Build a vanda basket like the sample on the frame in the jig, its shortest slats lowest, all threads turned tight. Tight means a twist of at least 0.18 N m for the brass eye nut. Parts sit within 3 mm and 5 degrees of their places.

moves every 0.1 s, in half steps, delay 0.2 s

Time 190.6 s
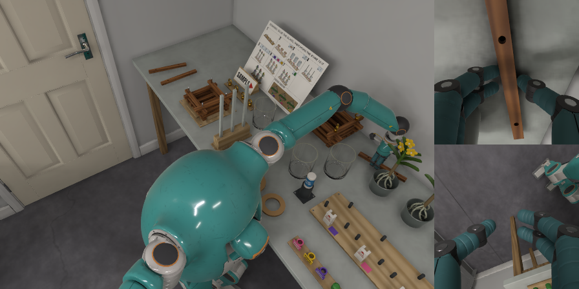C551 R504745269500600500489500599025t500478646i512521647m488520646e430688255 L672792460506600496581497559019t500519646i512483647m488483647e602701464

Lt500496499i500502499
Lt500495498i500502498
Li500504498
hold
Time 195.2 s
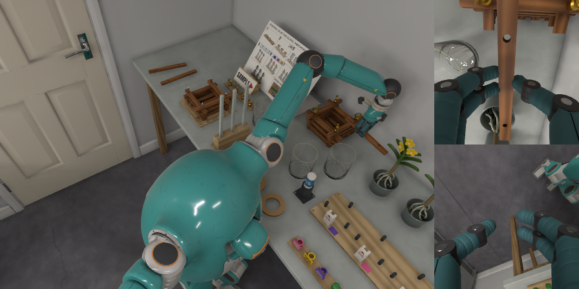C551 R504745269500600500489500599025t500478646i512521647m488520646e430688255 L642751470500600505587498550012t500514644i512485645m488486646e571673478

L437480461494516500500
L438482463493514501500
L449484471496512501500
L465490481496508501500
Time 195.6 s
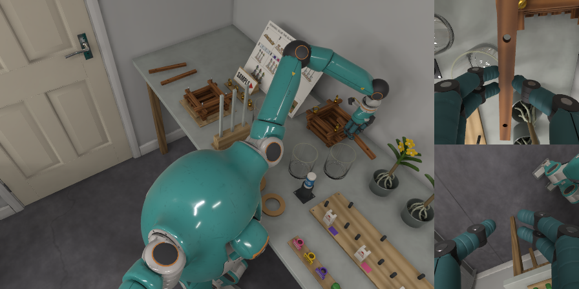C551 R504745269500600500489500599025t500478646i512521647m488520646e430688255 L628747462501600501592499539012t500514644i512485645m488486646e559664478

L486492483
L503488480499496501500
L519480468499488501500
L531468452500482500500
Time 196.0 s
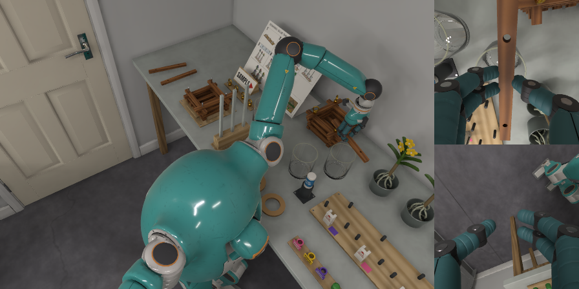C551 R504745269500600500489500599025t500478646i512521647m488520646e430688255 L624744458500600500593500537012t500514644i512485645m488486646e556663478

L539456437500478500500
L542446423500474500500
L535438415500472500500
L525432414499470501500
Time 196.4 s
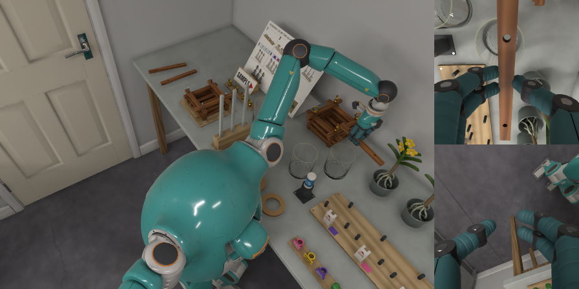C551 R504745269500600499489501599025t500478646i512521647m488520646e430688255 L631735444500600500586500551012t500514644i512485645m488486646e564664475

L512428415499472501500
L498426418499474499500
L479422422499478499500e514488472
L462420428499482499500e499474470
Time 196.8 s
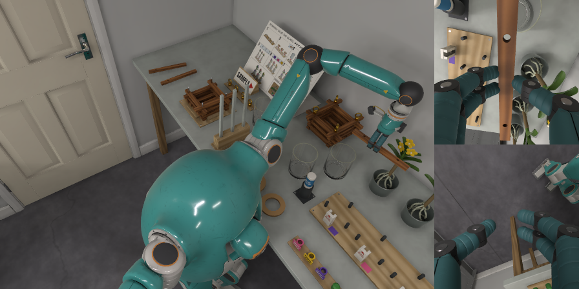C551 R504745269500600499489501599025t500478646i512521647m488520646e430688255 L634720426500600500573500568012t500514644i512485645m488486646e574665470

L447424437499486501500e482464473
L434424444499488501500e477472483
L424432454499492501500e477482494
L418438463499494501500e473484501
